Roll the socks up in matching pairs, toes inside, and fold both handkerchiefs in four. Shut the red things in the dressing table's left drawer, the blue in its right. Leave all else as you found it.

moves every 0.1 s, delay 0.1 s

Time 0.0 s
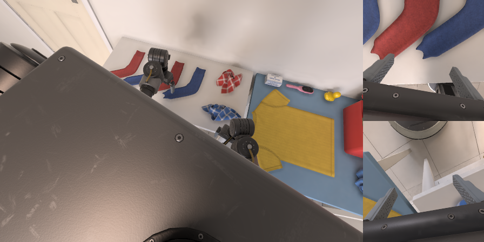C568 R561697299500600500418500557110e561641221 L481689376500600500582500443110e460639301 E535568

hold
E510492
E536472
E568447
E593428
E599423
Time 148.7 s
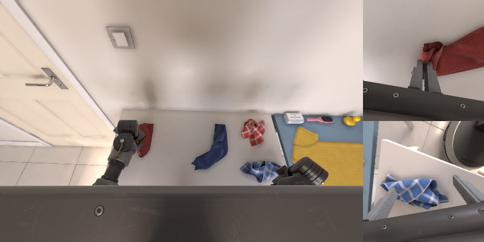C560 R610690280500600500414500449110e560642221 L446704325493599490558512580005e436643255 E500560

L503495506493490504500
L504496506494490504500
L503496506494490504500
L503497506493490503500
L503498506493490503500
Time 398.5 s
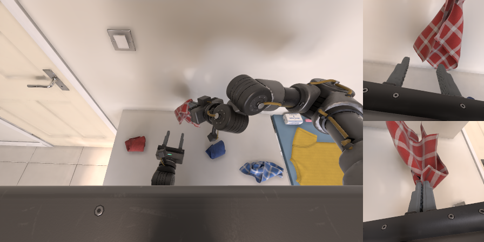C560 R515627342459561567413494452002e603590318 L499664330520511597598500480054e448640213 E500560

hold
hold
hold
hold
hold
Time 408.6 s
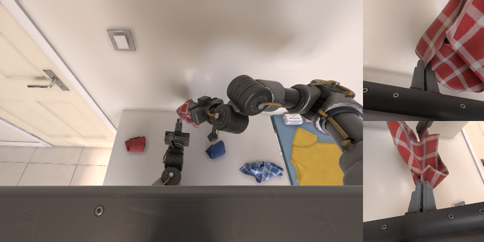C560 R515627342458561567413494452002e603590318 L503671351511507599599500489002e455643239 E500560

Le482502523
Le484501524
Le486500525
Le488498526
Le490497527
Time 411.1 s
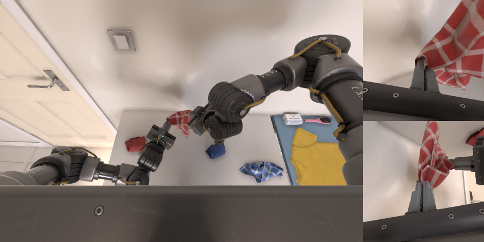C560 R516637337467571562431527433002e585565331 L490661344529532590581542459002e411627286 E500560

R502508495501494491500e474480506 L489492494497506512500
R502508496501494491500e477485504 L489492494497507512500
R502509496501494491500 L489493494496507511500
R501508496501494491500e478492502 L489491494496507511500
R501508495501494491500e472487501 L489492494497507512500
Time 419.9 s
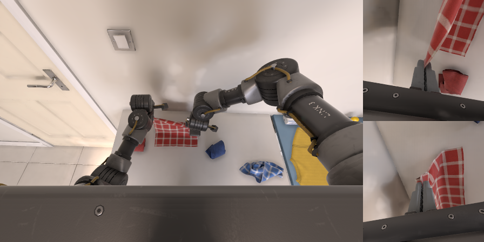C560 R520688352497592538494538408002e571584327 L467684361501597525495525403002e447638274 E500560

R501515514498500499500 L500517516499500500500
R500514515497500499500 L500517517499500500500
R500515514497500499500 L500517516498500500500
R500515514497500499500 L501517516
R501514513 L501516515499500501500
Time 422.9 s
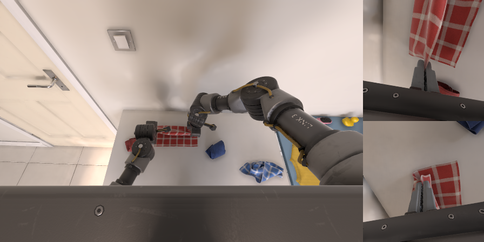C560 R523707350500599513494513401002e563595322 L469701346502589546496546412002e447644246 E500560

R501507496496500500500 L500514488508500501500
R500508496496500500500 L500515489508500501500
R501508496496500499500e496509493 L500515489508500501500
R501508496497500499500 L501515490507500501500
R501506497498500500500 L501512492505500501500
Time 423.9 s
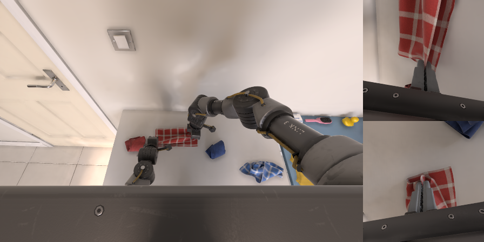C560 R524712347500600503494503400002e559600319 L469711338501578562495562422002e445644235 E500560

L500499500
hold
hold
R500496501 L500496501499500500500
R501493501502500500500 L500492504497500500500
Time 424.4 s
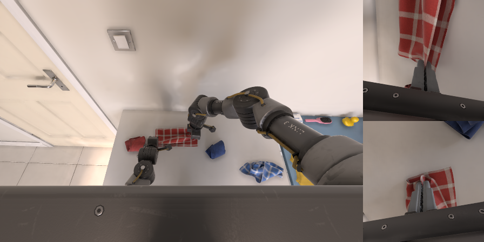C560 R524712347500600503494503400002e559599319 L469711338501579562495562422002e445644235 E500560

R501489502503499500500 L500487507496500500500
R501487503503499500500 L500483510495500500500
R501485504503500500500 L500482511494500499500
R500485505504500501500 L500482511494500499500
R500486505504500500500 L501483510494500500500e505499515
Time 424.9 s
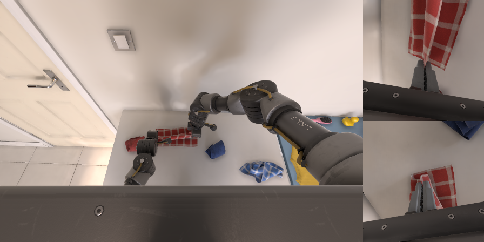C560 R524706349500600509495509401002e566594322 L469703342501584555495555416002e445644241 E500560

R501485505503500500500 L501482511494500500500
R500485505503500500500 L501483512495500499500
R501485506503500500500 L500483512495500499500
R500483506503500500500 L500482512494500500500
R500482506 L500481512493500501500
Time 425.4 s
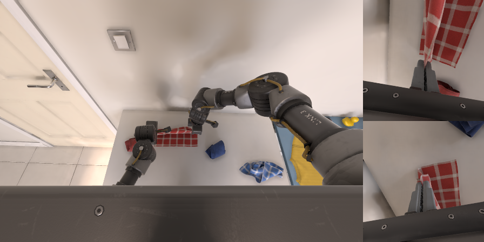C560 R525698352500599515495515401002e570589325 L470694348502589546495546411002e446643251 E500560

R500483507502500500500 L501480512493500500500
R501486508503500500500 L501481512493500500500
R501490508503500500500 L501483513493500500500
R500493509502500500500 L500487514493500501500
R500498511 L500493515494500500500
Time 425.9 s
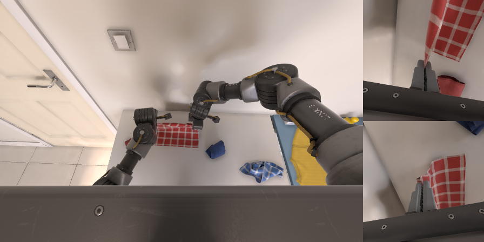C560 R525690357499598520495520402002e572585327 L470684356501594533495534406002e445640266 E500560

R500502512 L501497517495500500500
R501505514 L501501520496500500500
R501506515 L500502522496500501500
R501506515 L501503521496500500500
R501507514 L501504520497500500500
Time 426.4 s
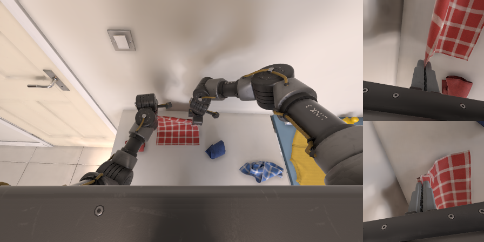C560 R525692363499598520495520402002e568586326 L471684365501597526495526404002e451635279 E500560

R501508512 L501507518498500500500
R501509510499500500500 L500509517498500500500
R501511509 L500512515498500500500
R501512509499500500500 L500515513
R500510506499500500500 L500515510499500500500
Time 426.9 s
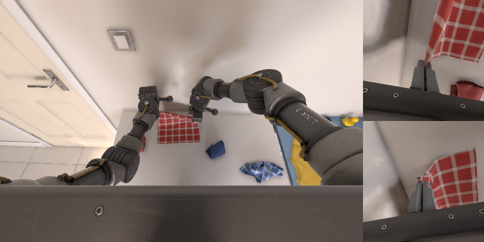C560 R525698370499598518495518402002e561591324 L471691375501598521495522402002e456629288 E500560

R500507504 L500512506499500500500
R500504502 L500506503
hold
hold
R500500500499500500500 L500500499
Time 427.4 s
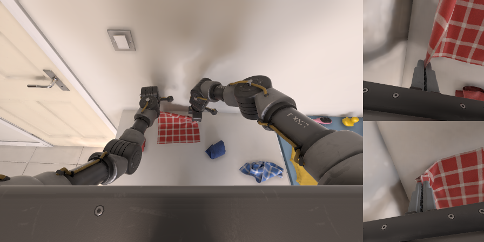C560 R525700371499598518494518402002e558592323 L471694377501598521495521402002e457627291 E500560

R500500500
L500500500
R500500500 L500500501
R501504502 L501504502500499500500
R501509504500499499500 L501508503
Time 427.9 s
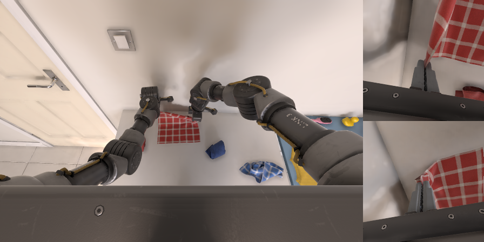C560 R526700371499599517494517402002e557593322 L471695377501598521495521402002e457627291 E500560

R501513506 L501510503500498500500
R501514507501499499500 L502509502500497499500
R503514504e471517481 L502502499501497499500e506500499
R501510504501499499500e476515482 L502495495502498500500
R500504503501498499500e485511487 L502490490
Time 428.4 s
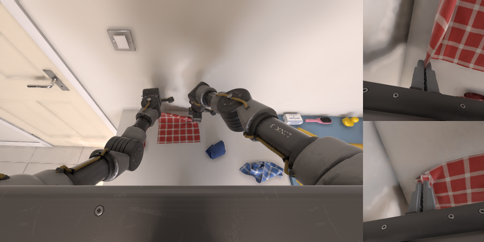C560 R526707374500598517496517402002e543601313 L473697377501598522499522402002e460626291 E500560

R500502501500498499500 L501488487502498501500
R502500498498499500500 L500490486502498500500
R503497494497498500500e504495505 L501494486502499500500
R503494490496498499500e512488513 L500497487503499500500
R502493486495498499500e520486517 L500499487503499500500
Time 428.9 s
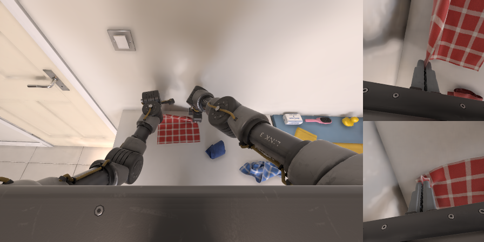C560 R527707372500599514500514401002e543601314 L473693370500597526502526403002e458633282 E500560

R502493487495498499500 L500500487503499501500
R502496487495498499500 L501500487504499501500
R501499487496498499500 L501501485504500500500
R500500487496499500500 L499501485504500500500
R500501489496500500500 L500501488503499500500
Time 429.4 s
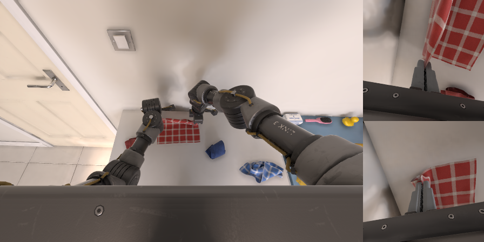C560 R527705366501600507503507400002e550597319 L473693363499595532502532405002e454638272 E500560

R501502492 L500501492502499500500
R501501495499499500500 L500501496
R501500498 L500501498
hold
hold
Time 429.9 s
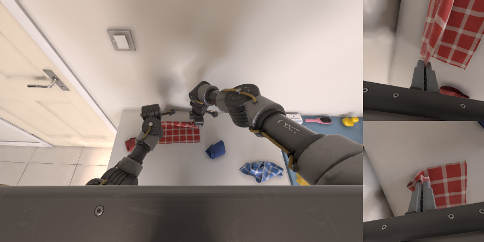C560 R527705363500600504504504400002e552597319 L473693360499594534503534406002e453639269 E500560

hold
hold
R500502500 L500501498501500500500
R500504499499500500500 L500504496502500500500
R500505498 L500507493504500500500
R501506498499500499500 L499509491505500500500
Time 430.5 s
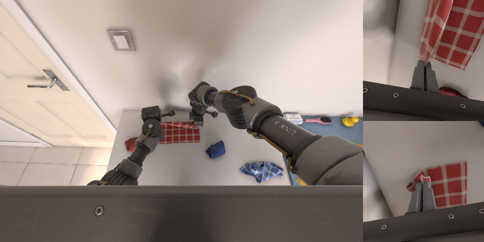C560 R527707363500600503504503400002e549598317 L473695359499593537503537407002e453640266 E500560

R500506498 L500509490506500501500
R500506497 L500509490506500501500
R501506497500501500500e495505495 L500509490506500500500
R501505497499501500500e495504495 L500509490506500500500
R500504496e497503497 L500508489505500500500e502503481
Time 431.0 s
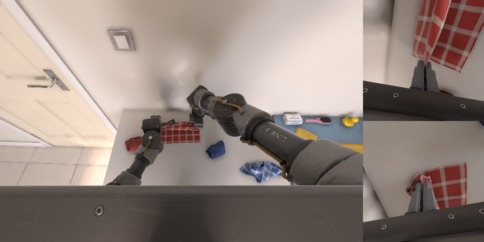C560 R527710361501600501503501400002e543602313 L473700353498588547503547412002e453642256 E500560

R499504495499500500500e500502499 L500508489505500500500
R500504494499500500500e502502500 L500508489505500500500
R501503493e504501501 L500508489505500501500
R501503493499500500500e504501500 L500509489505500501500
R501502493e503502500 L500509490505500500500
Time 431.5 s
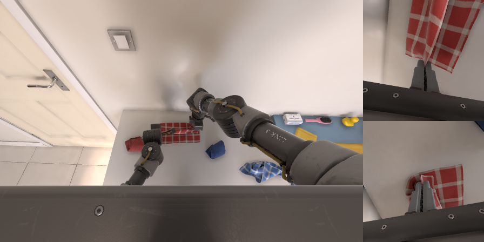C560 R527712358500600500503500400002e544603313 L473705347498583555503555417002e453643247 E500560

R500502493e505503500 L500510490504500500500
R500502493e509503501 L500510491504500500500
R500503492e514505501 L500511491504500500500
R501501493e519506501 L500510492503501500500
R502499496e517506502 L500509493502500500500
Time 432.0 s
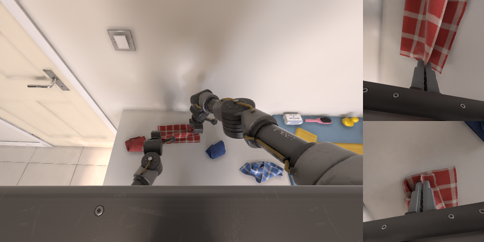C560 R527713355501600500503500400002e550605313 L473710343498580560502560420002e452644241 E500560

R502500497 L500507495502500500500
R500500498
hold
L500500500
hold
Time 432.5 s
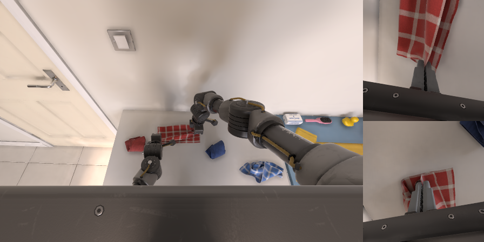C560 R527713354500600500503500400002e554606313 L473712342498579561502562421002e452644240 E500560

hold
R501499498
R501499495
R501499492 L501499499
R501498490
R502497489499499501500 L501499499
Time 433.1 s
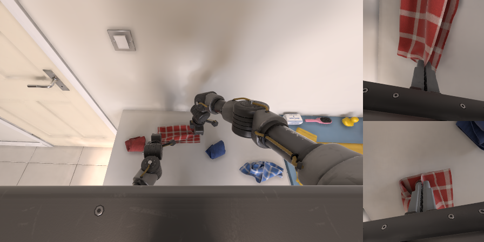C560 R528712351501600500503500400002e561607314 L473712342498579561502561421002e452644239 E500560

R501497489 L501499499
R500498491 L500499499
R501499493500500500500 L500499499
R500499496
hold
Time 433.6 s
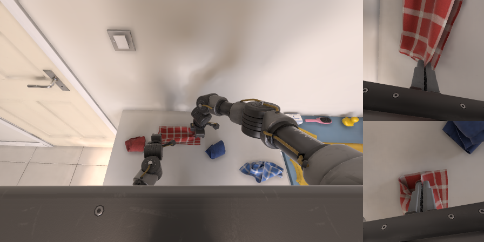C560 R528711347500600500503500400002e567608313 L474711341498579561502562421002e452644239 E500560

hold
hold
hold
Re502507495
Re503511491
Re503512490
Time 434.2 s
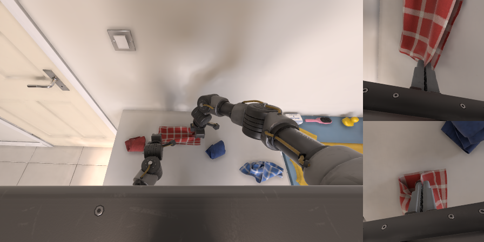C560 R528711347500600499503499400002e568610312 L474711341498579561502561421002e452644239 E500560

R500500500e502511490
Re502512490
Re502511490
R500500501e500509492
R500498503e498502498 L500498501
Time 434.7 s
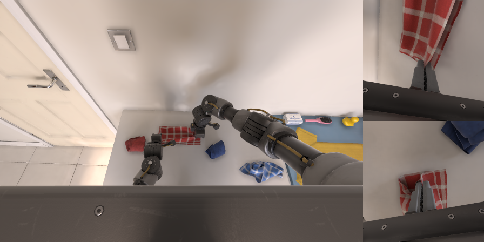C560 R528711347500600499504499400002e568616307 L474711341498579561502562421002e452644239 E500560

R500497506498500500500e491495504 L500497503
R500496510497500499500 L500497506
R499496512497500499500 L499497507
R498497513497500500500 L499498507
R498496518e469480512 L500499506
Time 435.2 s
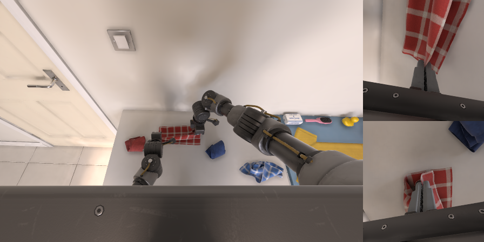C560 R528710352500600495503495400002e560610311 L473710344498579561502561421002e452644241 E500560

R499497520499501500500e471483508 L500500506
R498501515498500499500e479489503 L500500506
R499505511497499499500e487497499 L500501507
R499506509496499499500e491505495 L500502506
R500505508e491514488 L500502505
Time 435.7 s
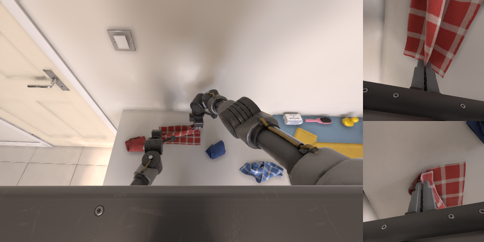C560 R527710360500599490504490401002e549605313 L474710348498579562502562421002e452643245 E500560

R502504501497501499500e490517483 L500502503
R503502498498501499500e493511489
R502501498e497505495
hold
hold
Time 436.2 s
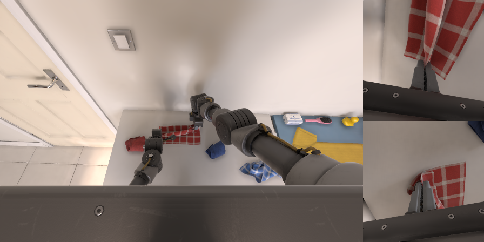C560 R527711360501599486504486401002e547610308 L474711348498579561502562421002e452643246 E500560

hold
R501501500501501500500 L499500498
R501501498503501500500 L499501495
R502502495504501500500 L500501492500501501500
R502502492506502500500 L500501489
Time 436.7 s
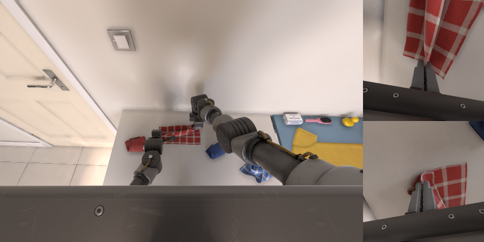C560 R528711359500599490502490401002e549619300 L474711347498579562502562421002e452644244 E500560

R502502492506502500500 L500502488500501501500
R502502492506502500500 L499502489500501501500
R501502495505501500500 L499501492500501501500
R501502495504501500500 L499501494
L500501497
